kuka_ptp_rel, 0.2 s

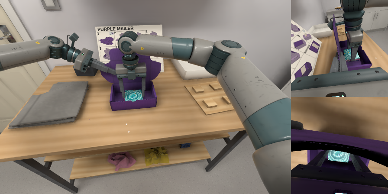R joints 94 17 -88 90 -86 94 -106, 625 -26 37, 0 0 -100, -4 -100 0, 89. L joints 101 37 -105 79 -23 54 -75, 698 56 137, -3 -87 -50, -100 4 0, 2. Torso joints 530. Base. Camera 138 -12 461, 73 -12 -68, -16 -99 0

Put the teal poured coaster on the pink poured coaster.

R: PTP_REL {A1 -0.07, A2 0.19, A3 -0.02, A4 0.17, A5 -0.05, A6 -0.04, A7 -0.02}
R: GRIP(79.1)
L: GRIP(0.0)
